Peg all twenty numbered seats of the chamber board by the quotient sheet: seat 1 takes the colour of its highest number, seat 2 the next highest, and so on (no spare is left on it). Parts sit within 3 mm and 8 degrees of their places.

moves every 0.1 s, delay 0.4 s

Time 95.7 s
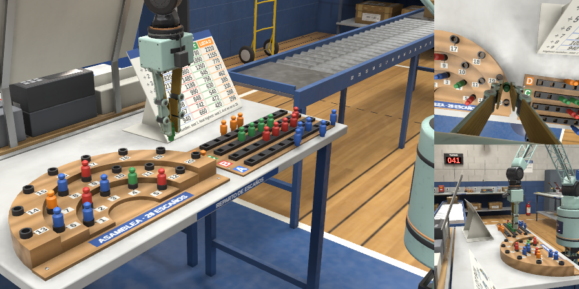C522 R464625590502600501564498577021e543455579

R465510475
R474514482
R486517491
R495513497
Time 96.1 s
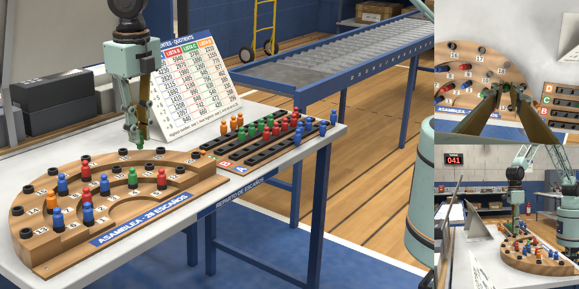C522 R445625576502600501564498577021e533464571

R499506499
hold
R501500500
hold
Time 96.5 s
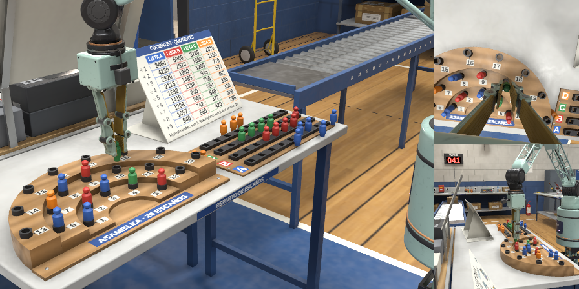C522 R433631568502600501564498577021e525473567

R500501500
R500504500
R500505500
R500505500
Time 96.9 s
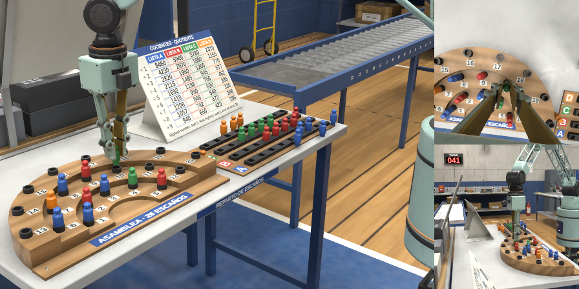C522 R433632568500600500564500577021e525473567

R500504500
R500505500
R500505500
R500505500
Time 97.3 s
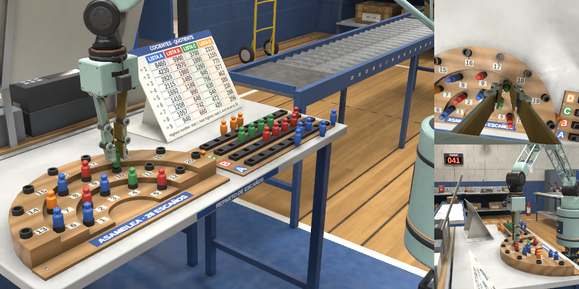C522 R433634568500600500564500577021e525474567

R500504500
R500504500
R500503500
R500502500
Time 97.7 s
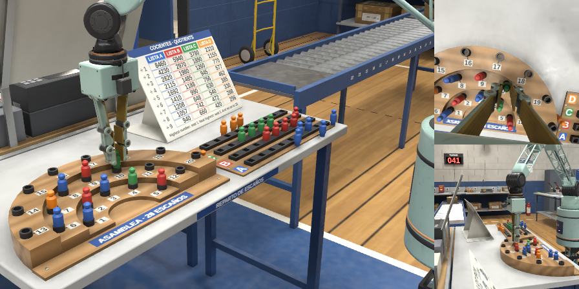C522 R433636568500600500564500577021e524475567

hold
hold
R500500500
hold
hold
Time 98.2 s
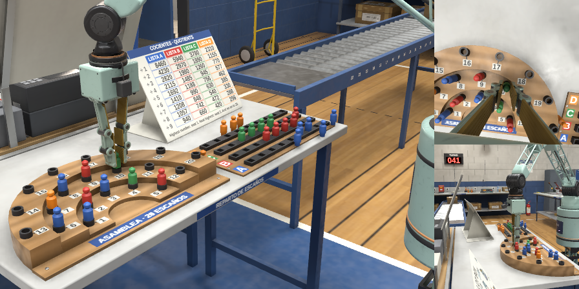C522 R433637568500600500564500577021e523476567

hold
R500500500500500500513
hold
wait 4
R500498500
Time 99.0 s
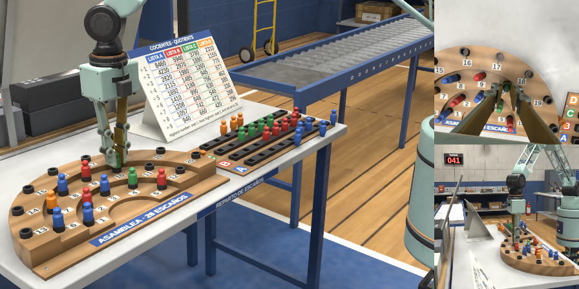C522 R433637568500600500564500577022e523476567

R500492500
R501483501
R503471502
R510468504
R522476510
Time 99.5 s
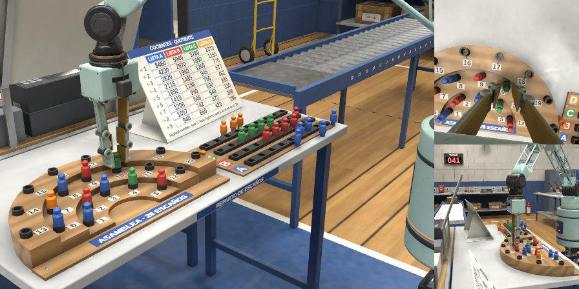C522 R433637568500600500564500577034e523476567

R533489516
R541498521
R547501523
R548502523
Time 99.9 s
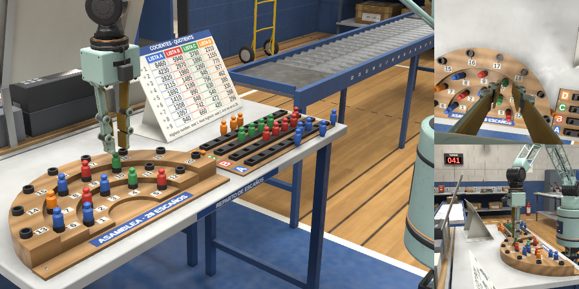C522 R435626569499600500564501577034e529469567

R548502523
R547502522
R547503522
R547503523
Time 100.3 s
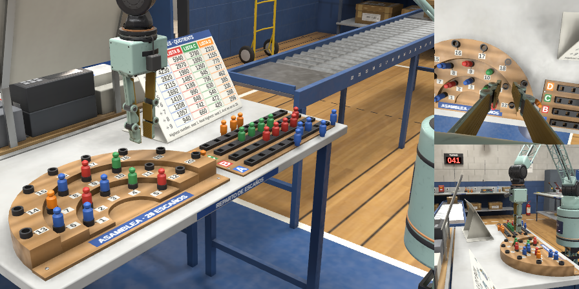C522 R452624577498600500564501577034e539458572

R548503524
R547502523
R547502522
R547503523
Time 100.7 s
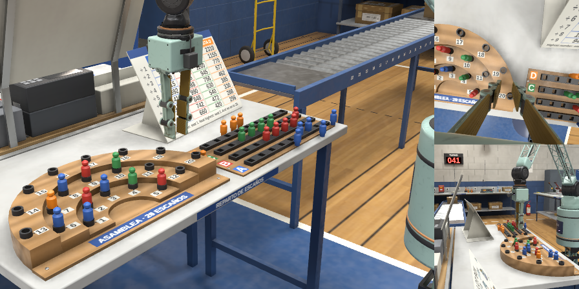C522 R473625587498600499564502577034e549449578

R548503523
R548503523
R548503522
R547503523
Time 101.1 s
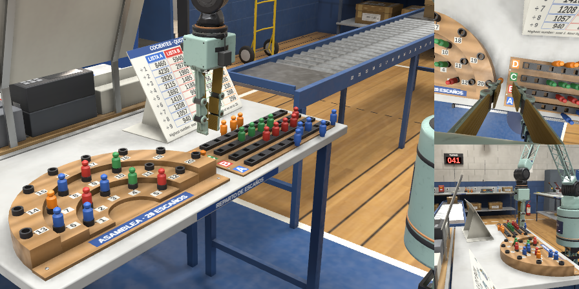C522 R494626597498600499564502577034e559442585

R547502523
R547503523
R547503523
R547503523
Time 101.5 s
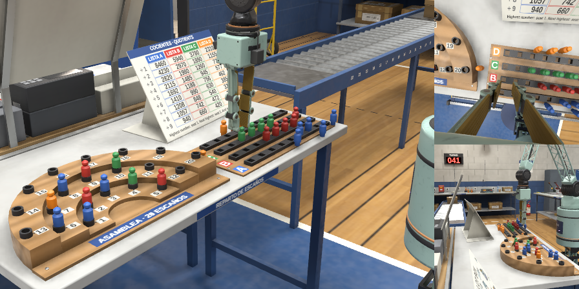C522 R515627608498600499564502577034e568437592

R546503522
R542505520
R534507516
R522509511
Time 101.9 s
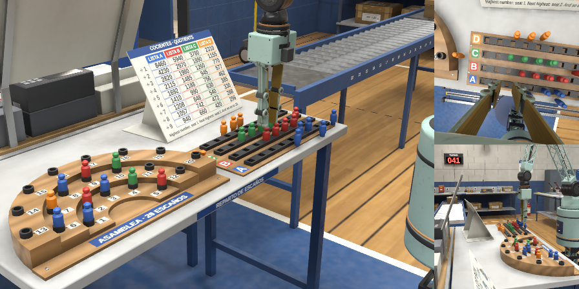C522 R536628618498600499564502577034e577434601

R512508506
R504505503
hold
hold
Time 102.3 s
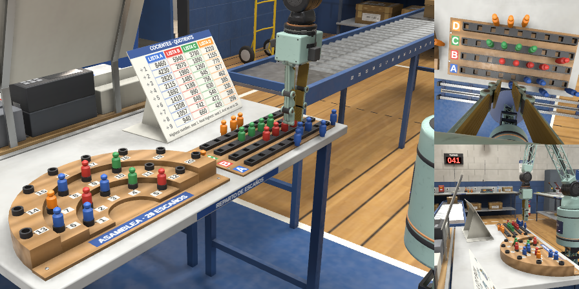C522 R554630627498600499564502577034e584432610

hold
hold
hold
R499500500
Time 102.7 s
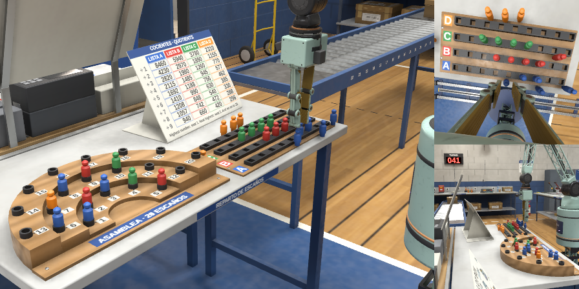C522 R557632628499600500564501577034e583434612

hold
hold
hold
R500512499
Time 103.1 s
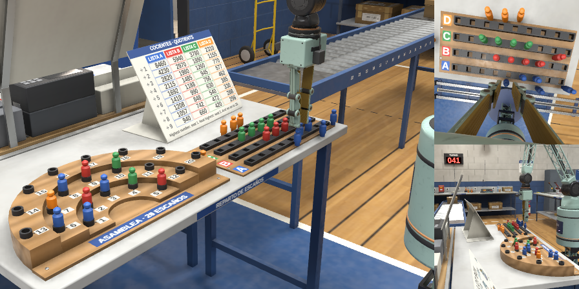C522 R557632628500600500564500577034e583434612

R501524499
R500528500
R501522500
R500512500
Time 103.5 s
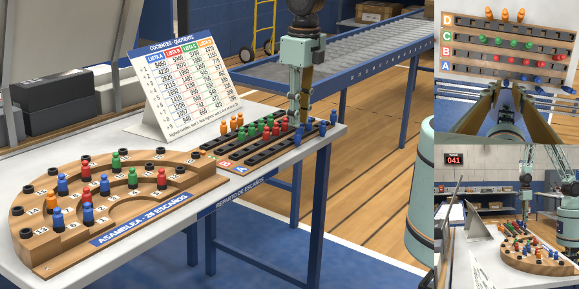C522 R557633628500600500564500577034e583434612

hold
hold
hold
R500501500500500500481
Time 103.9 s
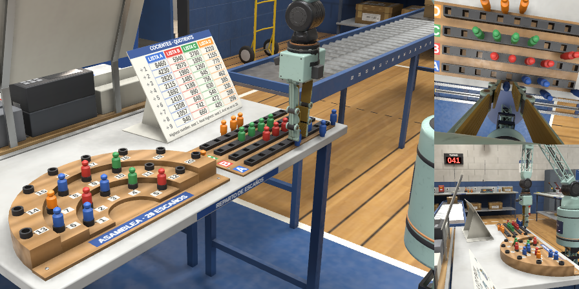C522 R557644628500600500564500577034e573442618

hold
R500500500
hold
R500499500
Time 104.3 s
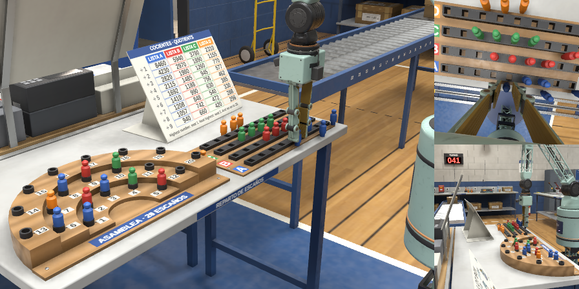C522 R557644628500600500564500577034e572442619

R500493500
R500484499500500500490
R497473498
R491468496
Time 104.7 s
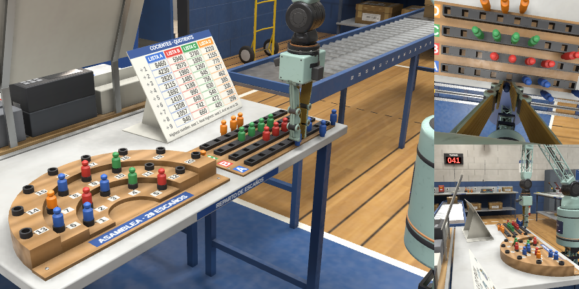C522 R557644628500600500564500577021e572442619

R478475489
R464486482
R455494477
R453496474
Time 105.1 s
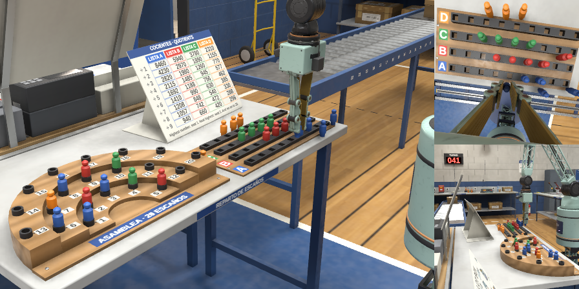C522 R556635627499600500564500577021e578437614

R452497473
R451497473
R451498473
R451498474
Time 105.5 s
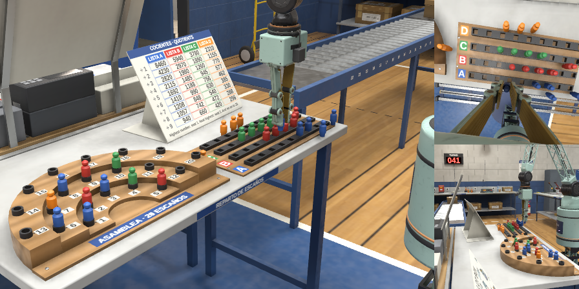C522 R541629619502600501564498577021e578433602

R452498474
R451497474
R451497474
R452498474
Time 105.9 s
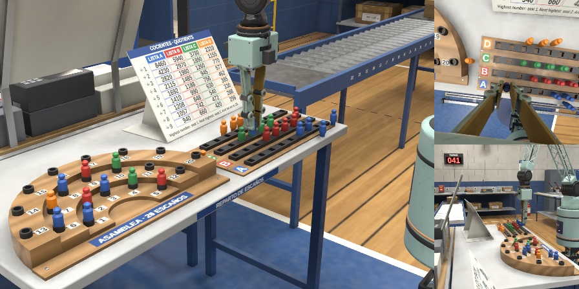C522 R519627608502600501564498577021e569436592

R451499474
R450499474
R451500474
R451501474
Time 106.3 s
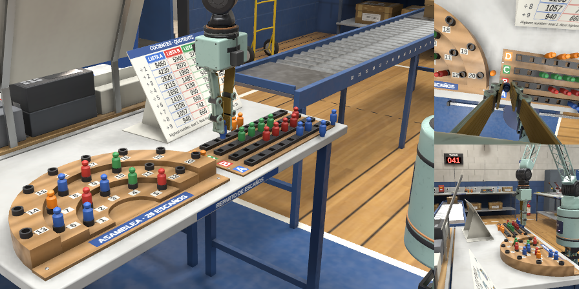C522 R499626596502600501564498577021e560441584

R452502474
R453503474
R457507477
R464512481
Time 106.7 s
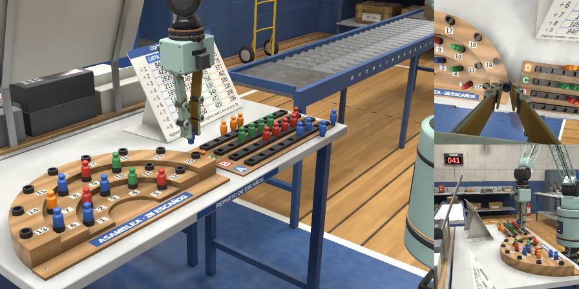C522 R477625585502600501564498577021e550448577

R478516489
R490515495
R497510499
hold
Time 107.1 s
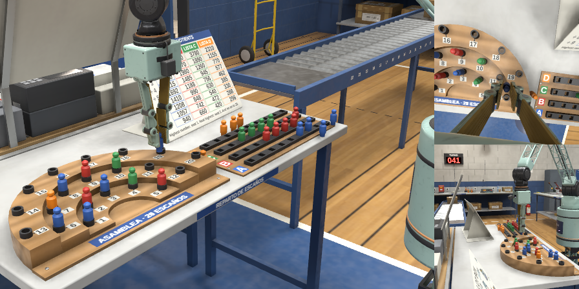C522 R458627574502600501564498577021e540457571

hold
hold
hold
R500502500
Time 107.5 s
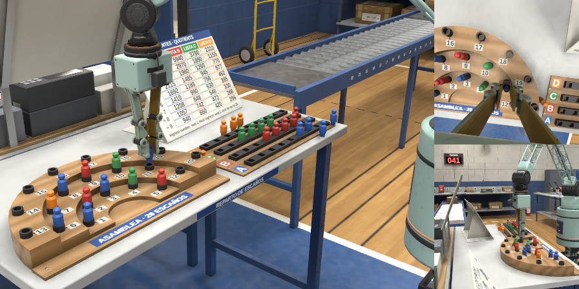C522 R454632572500600500564500577021e535462569

R500504500
R500505500
R500505500
R500504500
R500504500
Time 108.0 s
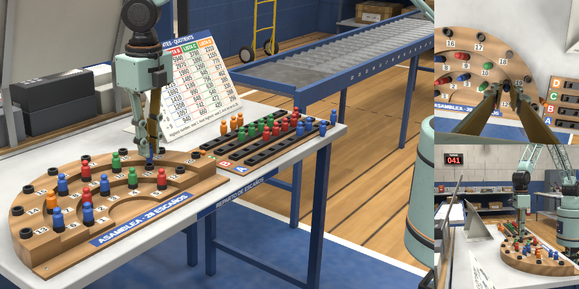C522 R454632572500600500564500577021e535462569

R500504500
R500505500
R500505500
R500504500
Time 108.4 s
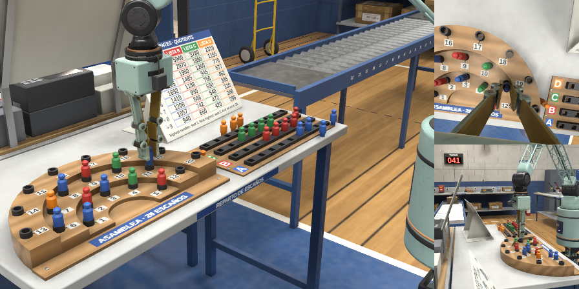C522 R454634572500600500564500577021e534463569

hold
hold
hold
R500500500500500500513
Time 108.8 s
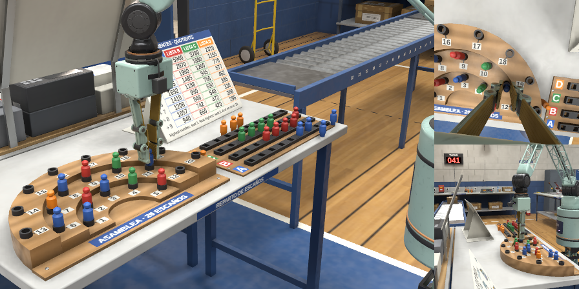C522 R454636572500600500564500577021e533464569

hold
hold
hold
hold
hold
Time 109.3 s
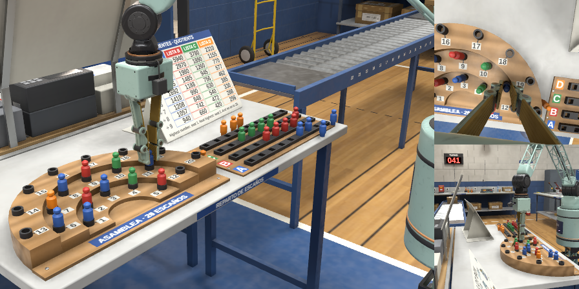C522 R454637572500600500564500577021e532464569

R500497500
R500490500
R501479501
R503469502
R510470507
